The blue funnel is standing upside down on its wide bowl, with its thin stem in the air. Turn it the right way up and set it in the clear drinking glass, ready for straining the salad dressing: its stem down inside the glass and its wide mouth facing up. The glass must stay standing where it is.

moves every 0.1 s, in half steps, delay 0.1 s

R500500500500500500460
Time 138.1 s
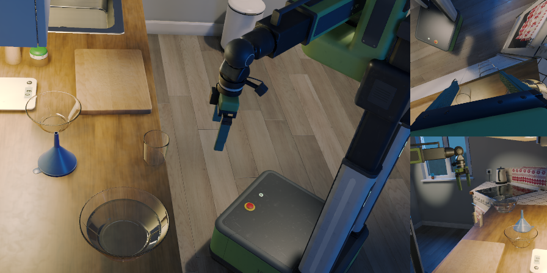C542 R546758540495600499502499400110e566691560

R485500502501500504460
R463498505503502511460
R426494508504504522460
R394490511505506531464
R372484513505506537500
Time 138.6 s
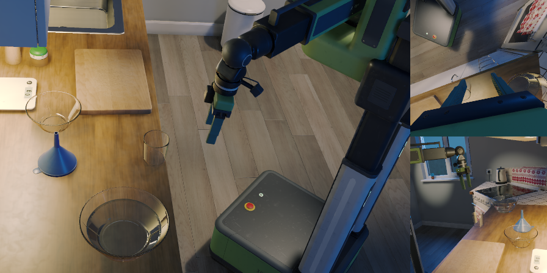C542 R541758541490599500501500400067e564691560

R362476513506506542500
R357470514507506544500
R357464516507506544500
R359458517505506544500
R361452515505506544500
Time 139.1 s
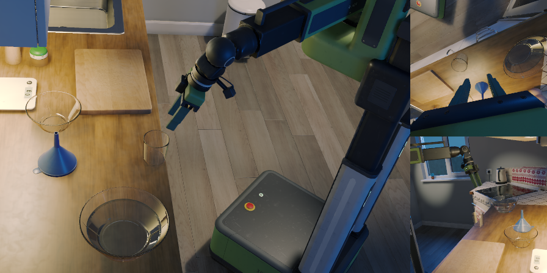C542 R510752544461592506496505400046e555691558

R363448516505506544500
R365442516505506544500
R367438517503506543500
R369434516503504543500
R371432516501504542500
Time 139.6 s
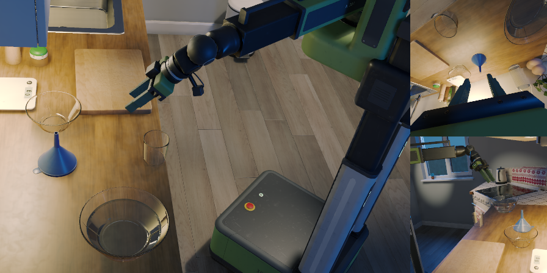C542 R485743547439578511490506401046e545691557

R373428517501504542500
R375426518500506542500
R374424519500506540500
R383428518501506538500
R399436515501504532500
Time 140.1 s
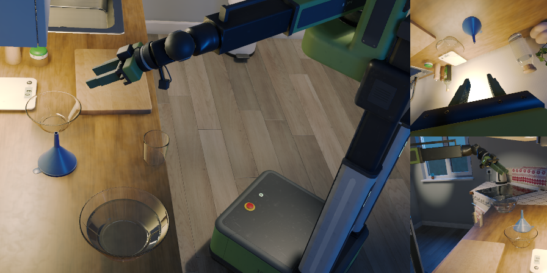C542 R456728551418556514484503401046e532691557

R421448513500502525500
R440460511498502518500
R462472507498502514500
R480484504
R491492501501500504500
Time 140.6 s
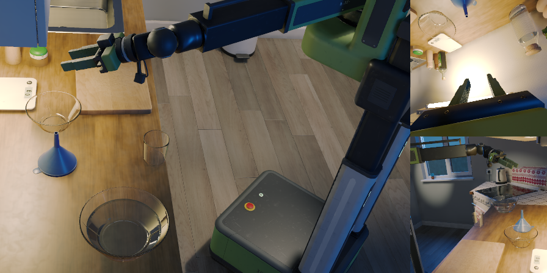C542 R442720554411543516482500402046e522691558

R497496501
hold
R499500502500500500500
hold
R500504500
R500512500e500512500
R500522500e500524500
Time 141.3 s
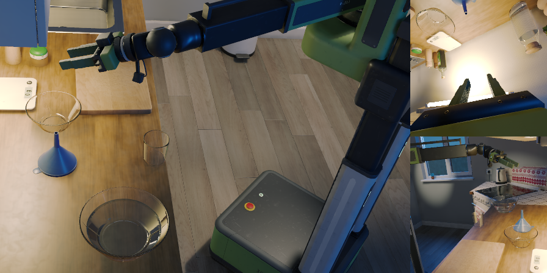C542 R441719554411542516482500402046e521691558

R500534500e500534500
R500544500e500544500
R500554500e500550500
R500562500e497556501
R500572500e496558501
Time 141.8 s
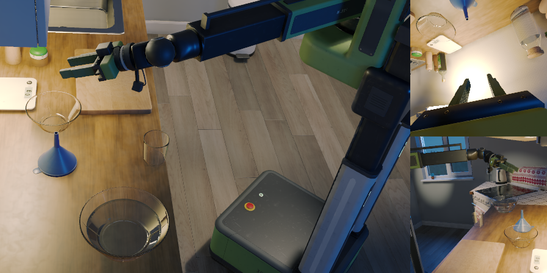C542 R441728554411542516482500402046e521698558

R500570500e496558501
R499568502e497558501
R499564502e499558502
R500564500e497558501
R500564500e500558500
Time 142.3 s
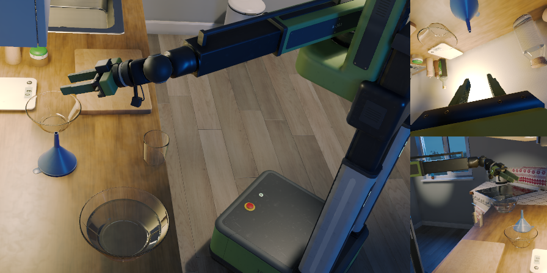C542 R441741554411544516482500402046e521710558

R500564500e500558500
R500564500e500558500
R500564500e500558500
R500564500e500558500
R500564500e500558500
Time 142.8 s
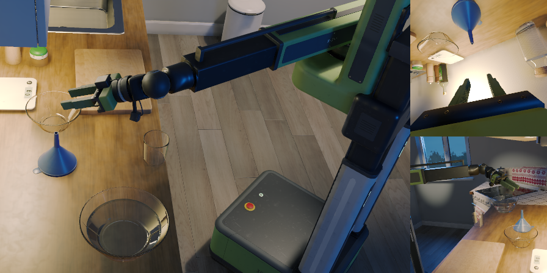C542 R441754554412544516482500402046e521723558

R500564500e500558500
R500564500e499558502
R500564500e499558502
R500562500e500558500
R500562500e500558500
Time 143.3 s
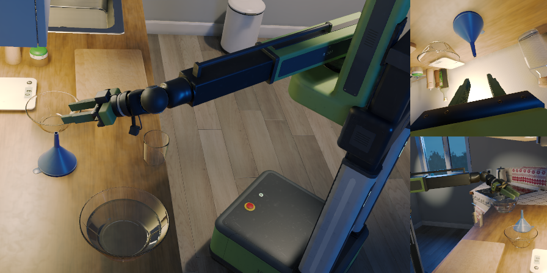C542 R442766554412544516482500402046e521735558

R500562500e500558500
R499564502e497558501
R499564502e497558501
R499564502e497558501
R500562500e500558500
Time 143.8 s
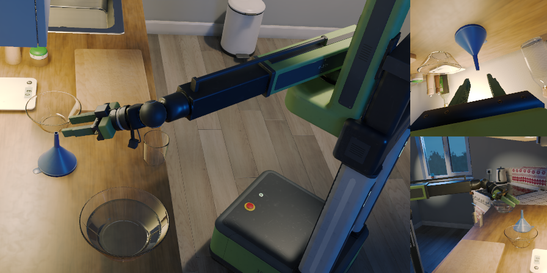C542 R442777554411544516482500402046e521748558

R500562500e500558500
R500562500e500558500
R500558500e500558500
R500550500e503558499
R500538500e503546499
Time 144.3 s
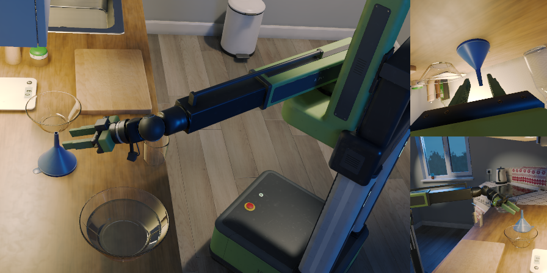C542 R442791554411543516482500402046e521760558

R500526500e502532501
R500514500e500516500
hold
hold
hold
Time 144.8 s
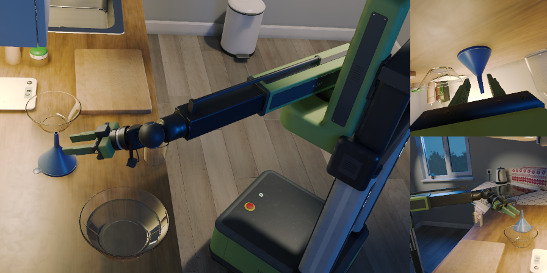C542 R442795554411542516482500402046e521767558

R491500501
R480502502
R467502504
R458502506
R456500507
R460500506
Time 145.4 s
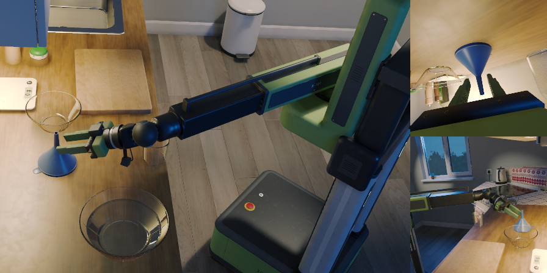C542 R436795555411542516482500402046e517767558

R469500505
R478500504
hold
hold
R497500501
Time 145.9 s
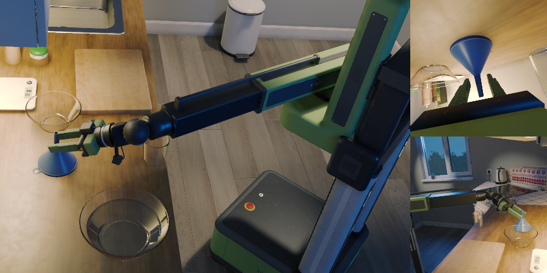C542 R431795555411542516482500402046e511767559

R499500502500500500469
hold
R500500500
hold
hold
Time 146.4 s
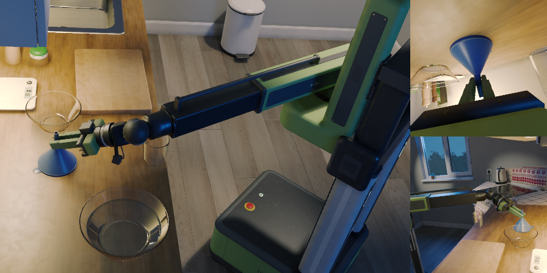C542 R431795556411542516482500402018e511767559

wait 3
R500484500500500508500
R500466500499498516500
R502454501491496522500
R506452500480492525500
R510462501468488521500
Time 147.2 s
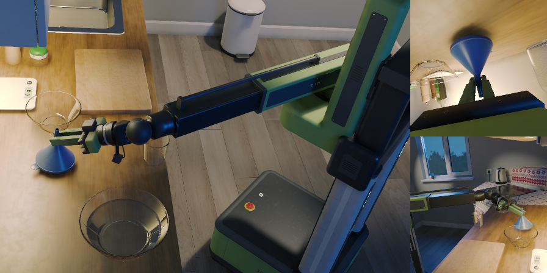C542 R431790555407535514483496401018e513767560

R515472500460486515500
R515482498457484510500
R515488498455484505500
R517490499455482503500
R517492499454482498500
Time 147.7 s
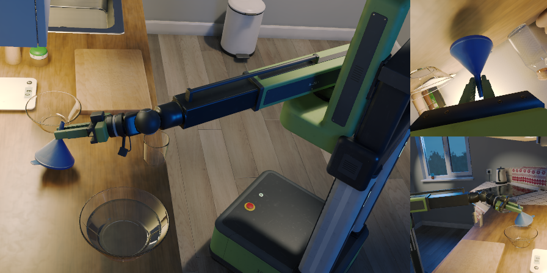C542 R433786555404528498494470405018e519767570

R517496499455482496500
R517500499456484493500
R517502499457484489500
R519504500458484487500
R516504501462484486500
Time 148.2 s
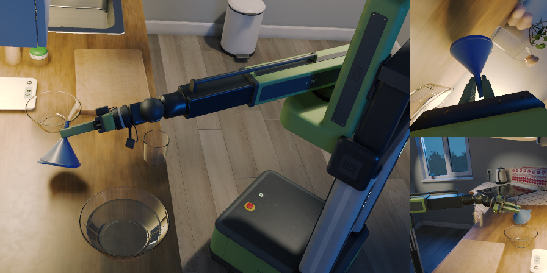C542 R437785555407528475503439421018e521767582

R515506500465484485500
R515508498469486484500
R515508500470488482500
R515510498471488480500
R517512499471486478500
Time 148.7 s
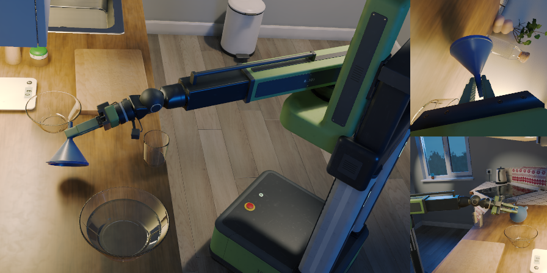C542 R441787555414530459502421438018e521767592

R517516499470486476500
R519516500469486471500
R521520498468486467500
R523520501469484465500
R523522499471484464500
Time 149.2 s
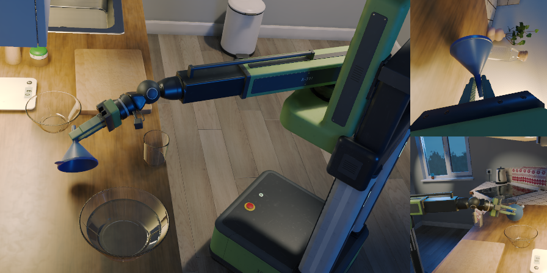C542 R445790555424535445491410456018e519767601

R523524501472486462500
R523526501475488459500
R522526503478488457500
R524528503480488458500
R524528503482488457500
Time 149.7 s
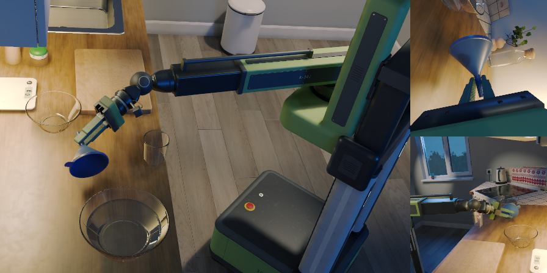C542 R449795555441542431468409472018e513767609

R526528504485490455500
R526528504487490454500
R526526504490492453500
R525526506492492451500
R525526506494492452500
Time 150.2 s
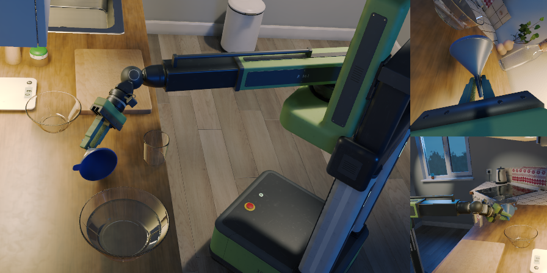C542 R455801556461550423443421478018e506767614

R527524506497494451500
R527524506498494451500
R527522508500494452500
R527520508500496452500
R527518508502496453500
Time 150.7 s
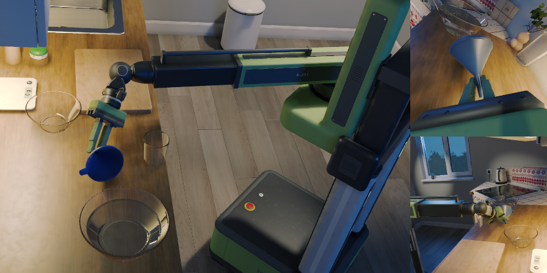C542 R460805557483558420420445477018e497767617

R529516509503496451500
R529514509505498451500
R529512509507498452500
R529512509510498453500
R527512508511498457500
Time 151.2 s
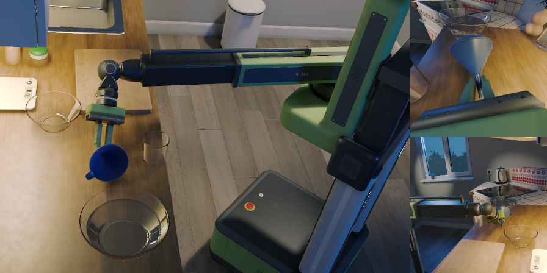C542 R466808559505562422406476475018e488767617

R522510509511498466500
R517510507510500474500
R511510505510500482500
R506508502
hold
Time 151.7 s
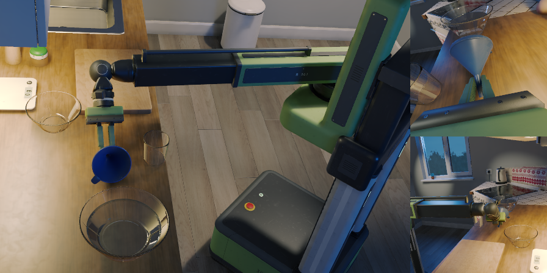C542 R470811560519565427404499474018e482767616

hold
hold
R500506500504500501500
R499514502508500502500
R499516502508500502500
R499514502508500502500
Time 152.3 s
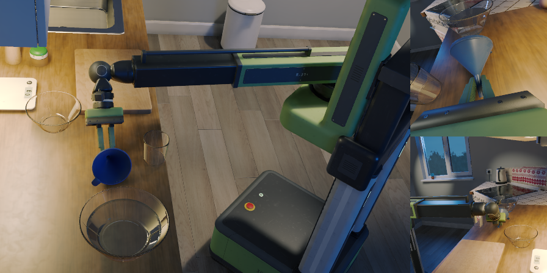C542 R470812560519568429404500474018e482767614

hold
R499504502502500501518
hold
hold
R500502500
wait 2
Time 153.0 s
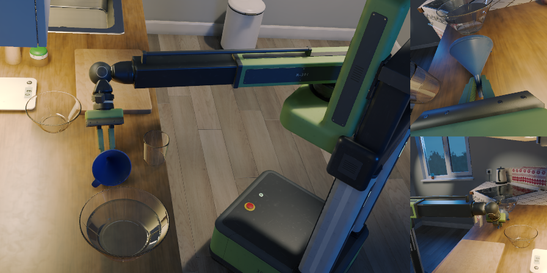C542 R470813560519570431404500473018e482767613

hold
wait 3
R500496500
R500484500e498484499
R499466502e497468501
R499446502e497452503
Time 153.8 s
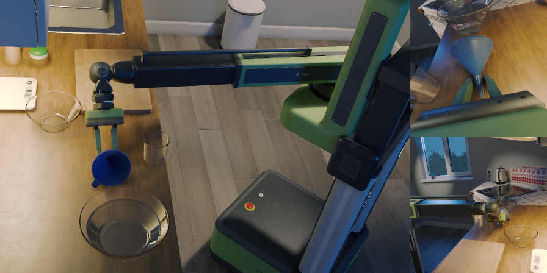C542 R470813560519570431404500473036e482767613

R500432500e496444505
R500430500e496442505
R500432500e497442503
R500438500e498442499
R500448500e500442494
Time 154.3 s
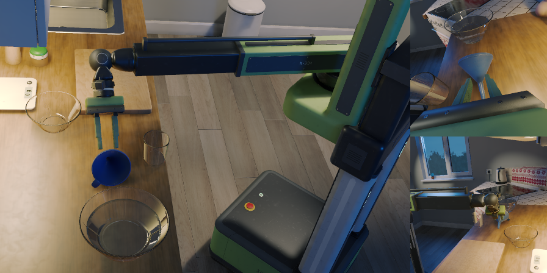C542 R470800561519569430404500474036e482755614

R500466500e500460494
hold
hold
hold
hold
R501492496496506501500
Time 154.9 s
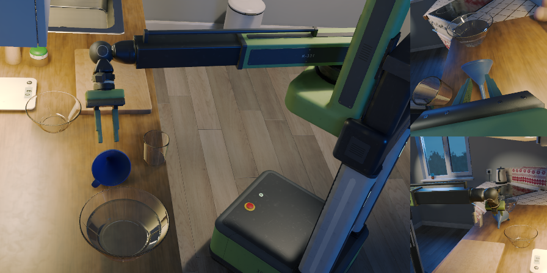C542 R470795561519570431404500473036e482748613

R500484492491514501500
R500472485484524505500
R501462484479532508500
R502458482476538509500
R502458482477542512500
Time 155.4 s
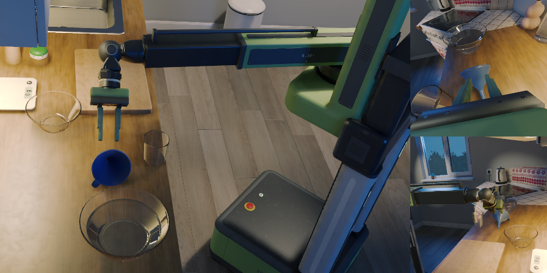C542 R470791559509565424401496484036e488748616

R500462481481544515500
R499466483484546516500
R498474485491546516500
R500482485495548517500
R502488486501548517500
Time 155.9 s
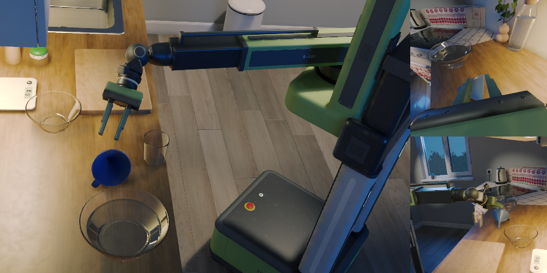C542 R470784555475553419403485520036e509748616

R502492488503548516500
R501494490506548514500
R500496492508548515500
R502496492508546513500
R502494492508544513500
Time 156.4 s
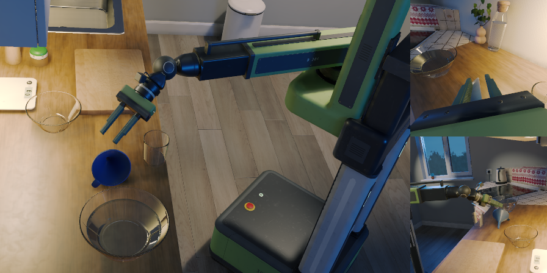C542 R470783552447552433416475548036e529748607

R502494492509540511500
R502496492508538509500
R504496493508534507500
R504496495508534507500
R503496497510536507500
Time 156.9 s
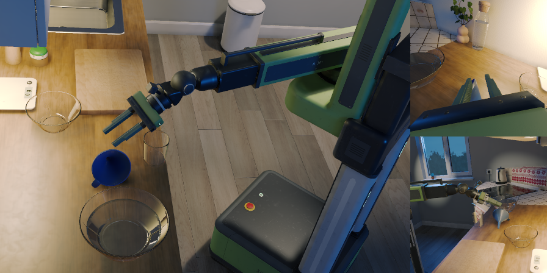C542 R471782551426551456436465569036e542748594

R505496497511538505500
R506496495513542506500
R507496498513544506500
R508494496515546505500
R509494499515548505500
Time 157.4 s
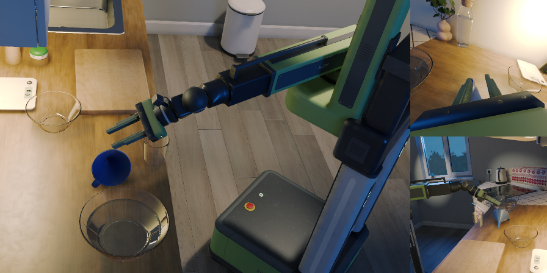C542 R473781550415550483459457580036e549748578

R509494497516548503500
R512496495515550500500
R512498495515550498500
R514500496516550497500
R516504495514548494500
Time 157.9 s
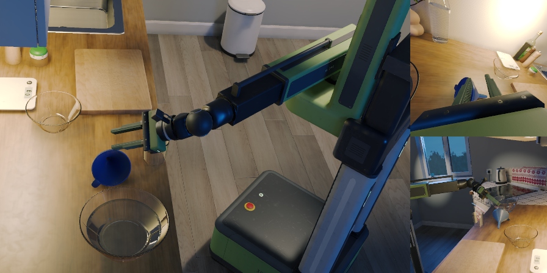C542 R475781549415549518488448584036e550748556

R518508495514548490500
R518514495510546487500
R519520493507546483500
R519524491506546481500
R519524491504546480500
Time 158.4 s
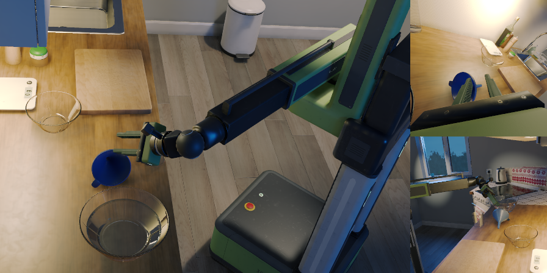C542 R478783548428552546509441580036e543748535

R518522491502542482500
R517518493500536485500
R513514493500528487500
R509510497499520491500
R505506497500512494500
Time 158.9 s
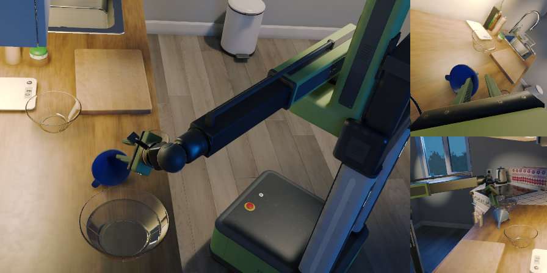C542 R482787546451558565525438574036e532748522

hold
hold
hold
R496508507496500499500
R491514514493500496500
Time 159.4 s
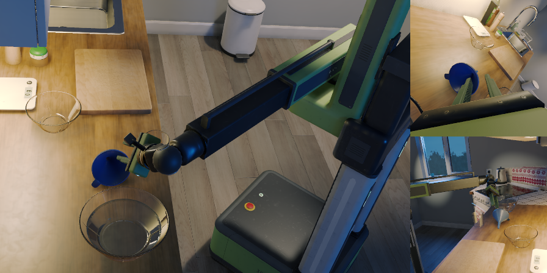C542 R483788546455559567527437573036e529748519

R485526522488500492500
R481532528484502491500
R481534528482502490500
R483532526484500491500
R487526521488500492500
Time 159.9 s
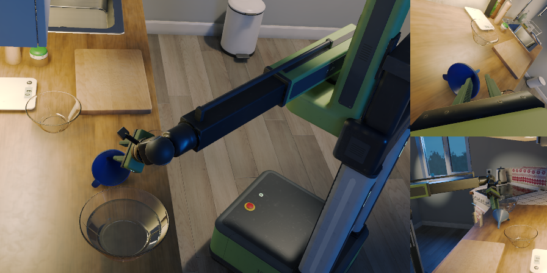C542 R480792550458566562524442578036e525748526

R491518514492500493500
R493510508495500496500
hold
hold
R500500500498500499464
